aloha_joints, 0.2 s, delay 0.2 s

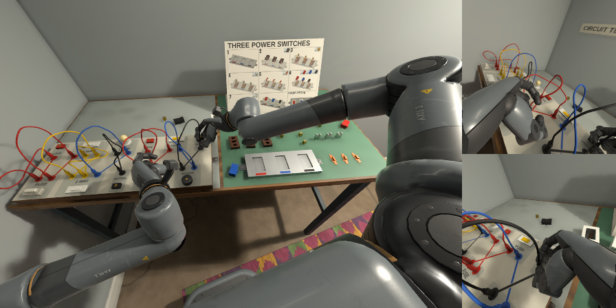R joints 80 71 -101 115 63 -14 92, 577 -69 871, -18 67 -72, 98 8 -17, 0, tips 17 34 107, 25 56 108, 6 45 63, -14 43 57. L joints 33 46 -73 132 -25 -98 156, 499 59 921, 73 -42 -54, -54 -83 -10, 10, tips 17 -28 107, 26 -65 109, 6 -44 75, -13 -40 67. Torso joints 582. Base. Head -20 50. Camera 123 -27 1336, 60 -22 -77, -34 -94 0
[0.568, 0.800, -1.271, 2.302, -0.444, -1.702, 2.716, 0.10, 0.017, -0.028, 0.107, 0.026, -0.065, 0.109, 0.006, -0.044, 0.075, -0.013, -0.040, 0.067, 1.393, 1.247, -1.765, 2.005, 1.095, -0.246, 1.613, 0.00, 0.017, 0.034, 0.107, 0.025, 0.056, 0.108, 0.006, 0.045, 0.063, -0.014, 0.043, 0.057, 0.582, 0.000, 0.000, 0.000, -0.347, 0.872]

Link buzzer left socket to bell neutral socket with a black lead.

[0.568, 0.800, -1.272, 2.302, -0.444, -1.702, 2.716, 0.10, 0.017, -0.027, 0.107, 0.025, -0.065, 0.109, 0.006, -0.044, 0.075, -0.013, -0.041, 0.067, 1.390, 1.246, -1.748, 2.015, 1.038, -0.308, 1.638, 0.00, 0.018, 0.039, 0.105, 0.025, 0.051, 0.105, 0.006, 0.045, 0.063, -0.013, 0.042, 0.057, 0.582, 0.000, 0.000, 0.000, -0.347, 0.872]
